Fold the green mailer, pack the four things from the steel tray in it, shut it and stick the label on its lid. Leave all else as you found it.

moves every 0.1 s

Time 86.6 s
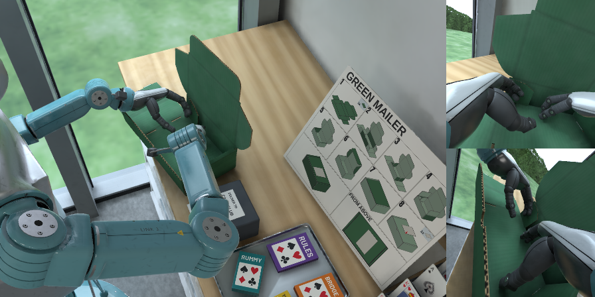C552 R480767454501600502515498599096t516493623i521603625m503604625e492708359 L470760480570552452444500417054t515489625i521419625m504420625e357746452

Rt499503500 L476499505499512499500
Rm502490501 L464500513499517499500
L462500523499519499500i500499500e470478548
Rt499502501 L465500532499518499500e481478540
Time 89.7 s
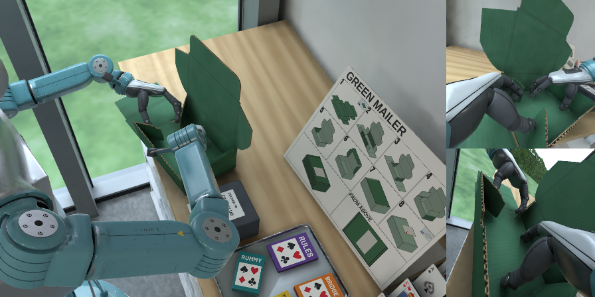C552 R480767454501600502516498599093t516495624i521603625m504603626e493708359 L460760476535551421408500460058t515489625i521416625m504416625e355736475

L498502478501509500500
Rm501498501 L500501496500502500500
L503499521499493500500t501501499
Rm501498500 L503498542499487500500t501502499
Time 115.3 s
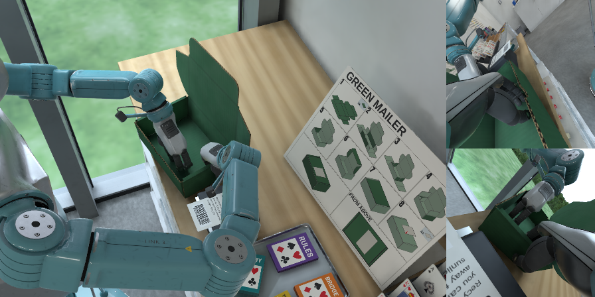C552 R495763438508599511445495583004t516540621i520558623m504559623e499698345 L469766449505600503438501579021t515471624i521436625m504436626e385725481

R499492502t503521490m500493498
R499493502t503523490i498484494m500492498
Rt502524489m500492497
R500497501 Lt499504501
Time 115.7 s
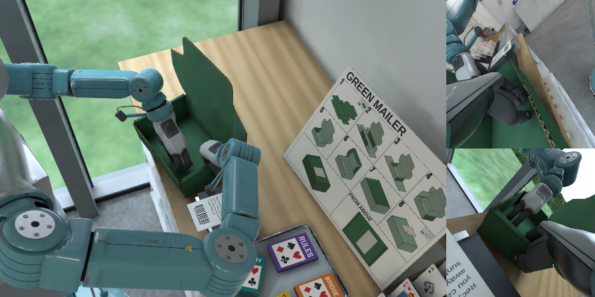C552 R495761438508599512445495583004t516539622i520557624m504558624e499698345 L469766449505600503438501579021t515472624i521435625m504436625e385724481

Rt503526488i500482492m501491496
L498507501t500502501i500497501m500501500
R500499501 L500495499t500498500i500501500
R500500501 L502478495499499500500t501487497i500509498m500505499
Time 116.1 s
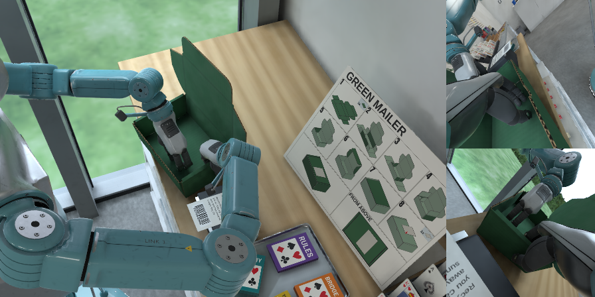C552 R495760438508599512445494583004t516539622i522557624m505558624e500698345 L469765449504600504438500579022t515472625i521435626m504436625e385724481

R500502500 L505463489498499499500t502475491i499517494m500509497
L506460485498500499500t504468486i499522491m500511495
R500503499i498483492m500490495 L509463481498501498500t499507502i500496502m500499501
R500503499 L512467477498501498500t499509505i501497503m500500503
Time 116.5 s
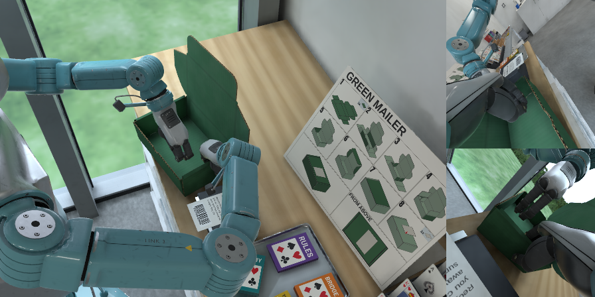C552 R495761438508599512445495583003t516539622i522557624m505558624e499698345 L471752444506600501438503578000t516454619i521446622m504446622e390720481

R500503499 L516477472497501499500t500509505m500499503
L520488468497500499500t500501502i500503501m500504501
R500502500 L515496475499500499500t500496500i500505500m500505500
R500501500 L507498489t500495500i500506500m500505500
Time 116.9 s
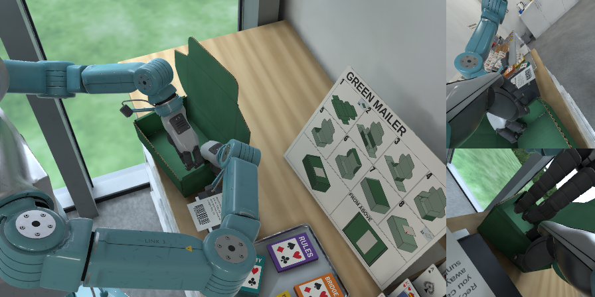C552 R495762438508599512445495583003t516539622i523557624m504558624e499698345 L478743432508600498439506579004t515463624i521444626m504445626e399718476

Lt500495500i500505500
Lt501491497i499507497m500504498
Lt502478491i498516493m500508496
Lt504468483i498522488m501511494
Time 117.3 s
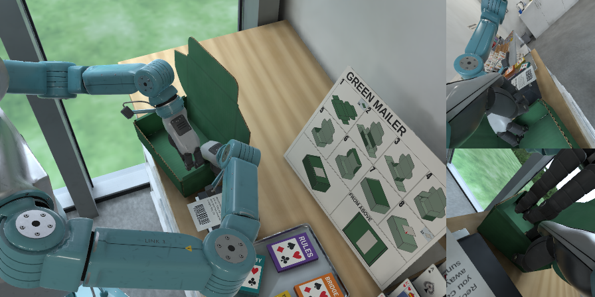C552 R495762438508599512445495583003t516539622i523557624m504558624e499698345 L479743431508600498439506579000t514457624i520449625m504450624e399718475

Li498522489
Rt503525488m501489494 L500501499i500522489m501509495
hold
hold
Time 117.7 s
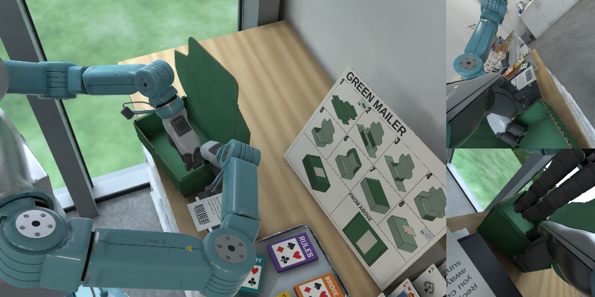C552 R495762438508599512445495583003t517539622i523557624m505558624e499698345 L479743430508600498439507579000t515455623i521449625m506451624e399718475

hold
Rt502522490i497484493m499490495 L499507501500499500500t504474486i498520490m499508495
Rt501516494i497488496m499492497 L498513501500498500500t503480491i498516493m499506497
Rt500512496i498491497m499493497 L498514501t503484494i499513495m499505498
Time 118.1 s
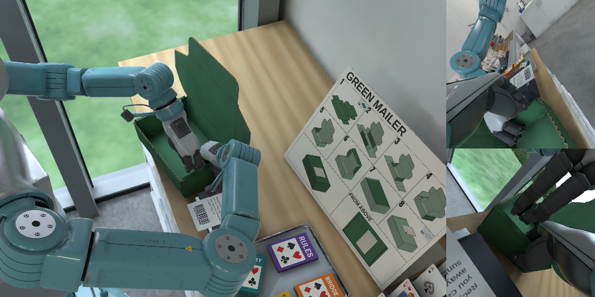C552 R495762438508599512445495583004t516539622i521557624m504558624e499698345 L479746431508600498438506578000t514454623i522450625m504452624e398720475

Rt501509498i500493498m500494498 L500511501t503488496i498510496m501503499
Rt501508498i500495498m500495498 L500509501t502493498i496505498m501502499
Rt501506498i500496499m500496498 L500506500t502496498i497504498m501501499
Ri500497499m500497498 Lt502495498
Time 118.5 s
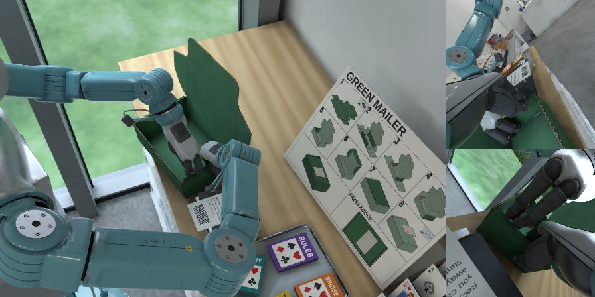C552 R495762438508599512445495583005t516537624i521557624m504558624e499698345 L479750431508600498437507578000t514455624i522450625m504450625e397721474

Rt501505498i500498499 L500502500m500502499
Rm501498499 Lt502492497i499506497
Ri500499499 Lt502493498i499506498
Ri500498500m500497499
Rt500505499
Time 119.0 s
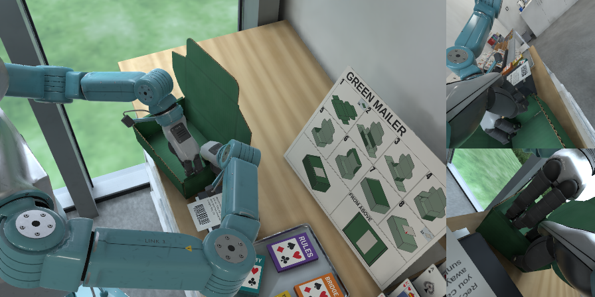C552 R495762438508599512445495583006t516536623i521557624m505558624e499698345 L479750431508600498438507578000t513456624i521449626m504450625e397721474

Lt502494498i500506498
Lt502495498i500505498
Rt501506499
hold
Lt502494498i499505498
Ri499497499m501496499
L500498500t502495498i499504498m500501499
L500492501t502500500i499500499m500497500
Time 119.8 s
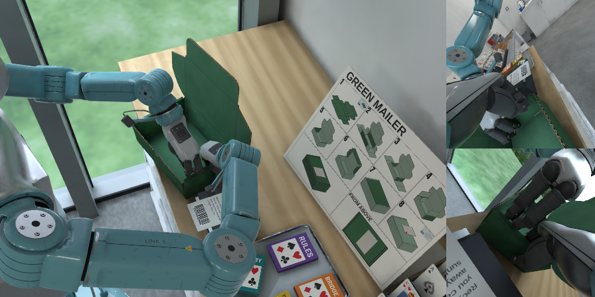C552 R495762438508599512445495583006t516536624i521557625m504558625e499698345 L479750431508600498437506578000t514456623i522450625m504450625e397721474

L500488501t502507501i500494500m500492501
L501490499502500501500t501510501i500492500m500491501
L502497498503500502500
L501505499
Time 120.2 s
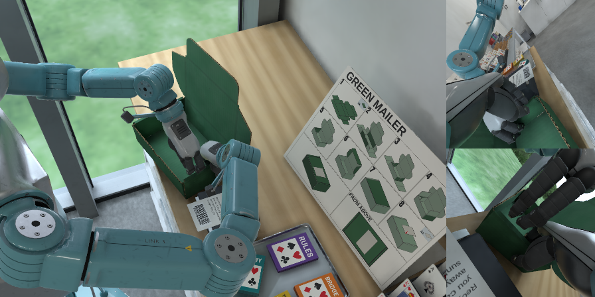C552 R495762438508599512445495583006t516536624i520557625m505558625e499698345 L479746431507600501437504578006t515463624i521442625m504442625e399719475

L500509500
L500510500
L500509500
L500508501500500501500
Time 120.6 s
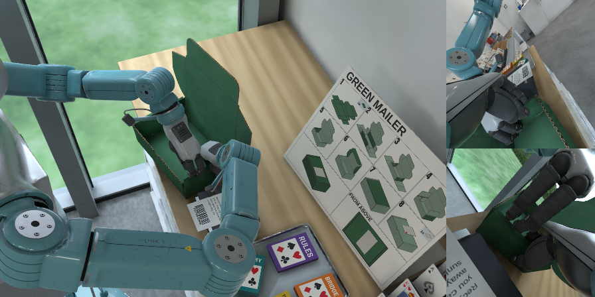C552 R495762438508599512445495583006t516536624i520557625m505558625e499698345 L479748430507600500437504578008t515465624i521443625m504441625e399720474

Li500497501
hold
Li500496501
Li500495502m500498500
hold
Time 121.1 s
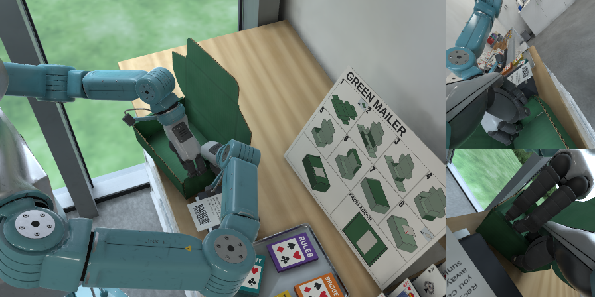C552 R495762438508599512445495583006t516536624i520557625m505558625e499698345 L479748430507600500438505578008t515465624i521443624m504441625e399720474

Rt502514495i500494498m500494497
Rt503524490i500487495m500490495 Li500494502
Rt504531485i499482492m500487494 Lm500501500
Li500493502
hold
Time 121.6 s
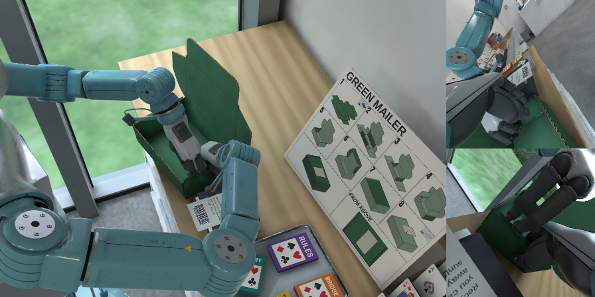C552 R495762438508599512445495583004t515538624i517556624m504557625e499698345 L479748430507600500438505578009t515465624i521443625m504440625e399720474

Rm501488493 Li500492502
hold
Li500491502
Li500491503
hold
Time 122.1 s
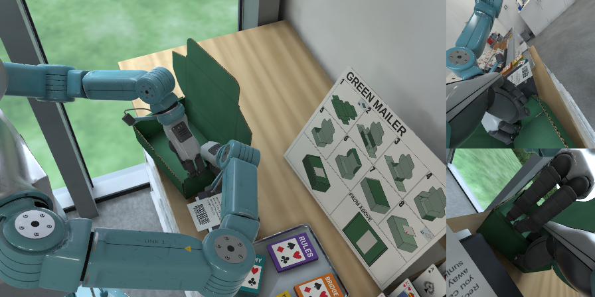C552 R495762438508599512444495583004t514538624i516555624m505557624e499698345 L479748430507600500438505578009t515465624i521442625m504441625e399720474

Li500491503
Rt503518493i503490496m500493497
Rt500502500i500499500m500499500
Rt500499500i499501500m500501500
Rt500499500i498502500m500502500
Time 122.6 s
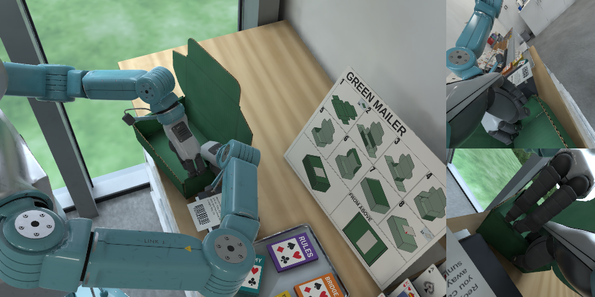C552 R495762438508599512445495583007t514535625i517556625m505557625e499698345 L479748430507600500438505578010t515465624i521441626m504441625e399720474

Rt500499499i499502499m500502499
Rt500499499i499503500m500503500 Li501492502
Rt500496499i501505500m500504500
Rt500495500
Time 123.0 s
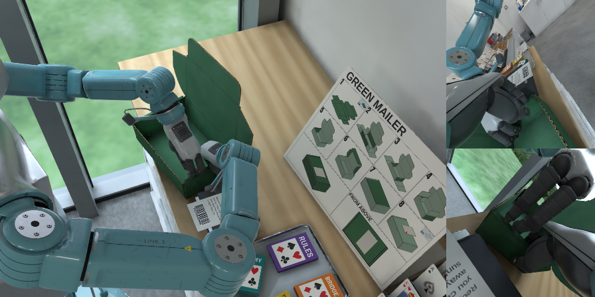C552 R495762438508599512445495583012t514533624i516559624m505561625e499698345 L479748431507600499438505578010t515465624i521440626m504441625e399720474

Ri503504501
Rt501499501m500501501
Rt501496501i501506501m500505501 Li500493501
Ri502506500
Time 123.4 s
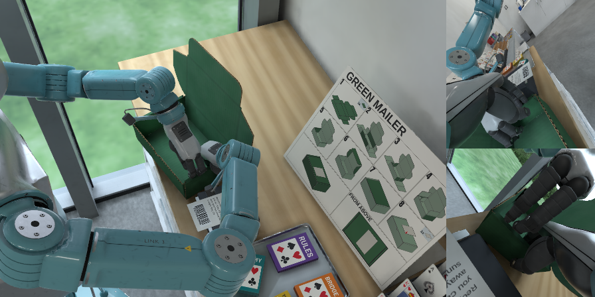C552 R495762438508599512445495583020t515529624i519564625m505564626e499698345 L479748431507600499438505578010t515465624i521439626m504441625e399720474

Li500494501
Ri502502500 L499508501
Li500496501
hold
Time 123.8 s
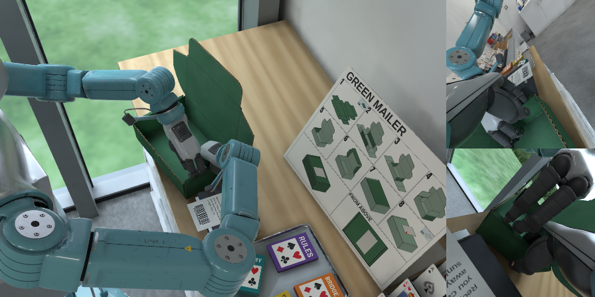C552 R495762438508599512445495583027t515526625i521568625m505568626e499698345 L479748431507600499438505578011t515465624i521439626m504441625e398720474

hold
Li501496501
hold
hold
